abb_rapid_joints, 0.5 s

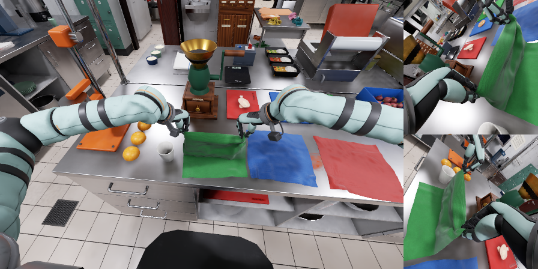R joints 74 61 -70 112 93 -57 29, 468 -98 1009, -1 0 -100, 57 83 0, 0, tips 12 30 105, 20 40 105, 4 42 107. L joints 63 57 -57 120 76 -83 73, 467 113 1009, 0 1 -100, -89 46 0, 0, tips 12 -39 104, 23 -42 105, 3 -35 104. Torso joints 299. Base. Head 6 46. Camera 110 8 1424, 64 7 -77, 10 -100 -1
T_ROB_R: MoveAbsJ [73.5,61.0,-69.6,112.2,92.6,-57.3,29.4], vmax, fine, tool0;
T_ROB_R: g_MoveTo 0.0;
T_ROB_R: Set_thumb [12.4,30.2,105.4];
T_ROB_R: Set_index [19.7,40.1,104.9];
T_ROB_R: Set_middle [4.2,42.5,107.1];
T_ROB_L: MoveAbsJ [63.0,56.9,-57.0,120.1,76.5,-82.7,73.0], vmax, fine, tool0;
T_ROB_L: g_MoveTo 0.0;
T_ROB_L: Set_thumb [12.3,-39.1,104.0];
T_ROB_L: Set_index [22.7,-41.9,105.5];
T_ROB_L: Set_middle [3.2,-35.1,104.0];
Set_torso [298.8];
Set_base [0.0,0.0,0.0];
Set_head [5.6,45.8];

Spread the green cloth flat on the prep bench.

T_ROB_R: MoveAbsJ [70.3,54.0,-70.0,98.5,94.0,-53.8,16.8], vmax, fine, tool0;
T_ROB_R: Set_thumb [14.3,50.6,97.3];
T_ROB_R: Set_index [16.0,29.6,100.2];
T_ROB_R: Set_middle [4.2,33.0,102.5];
T_ROB_L: MoveAbsJ [59.8,51.6,-58.0,107.7,71.0,-74.0,61.2], vmax, fine, tool0;
T_ROB_L: Set_thumb [14.9,-54.1,97.3];
T_ROB_L: Set_index [16.7,-31.5,100.8];
T_ROB_L: Set_middle [4.0,-32.1,102.3];
Set_base [0.0,-0.1,0.0];
Set_head [5.7,45.8];
